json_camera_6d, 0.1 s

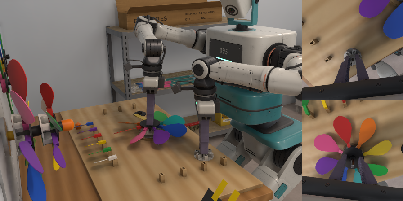R -3 67 1207, -3 94 33, 6 -32 94, 38. L 166 149 1053, 4 95 32, 5 -33 94, 18. Base. Camera 533, -4 -94 -33
{"right": {"position": [-0.003, 0.067, 1.207], "rotation": [-0.998, -0.049, 0.048, 0.061, -0.324, 0.944], "gripper": 0.038}, "left": {"position": [0.166, 0.149, 1.053], "rotation": [-0.998, 0.018, 0.061, 0.051, -0.325, 0.944], "gripper": 0.018}, "base": [0.000, 0.000, 0.000]}

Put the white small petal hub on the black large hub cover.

{"right": {"position": [-0.004, 0.059, 1.204], "rotation": [-0.998, -0.050, 0.048, 0.061, -0.323, 0.944], "gripper": 0.038}, "left": {"position": [0.166, 0.149, 1.053], "rotation": [-0.998, 0.018, 0.061, 0.051, -0.325, 0.944], "gripper": 0.012}, "base": [0.000, 0.000, 0.000]}
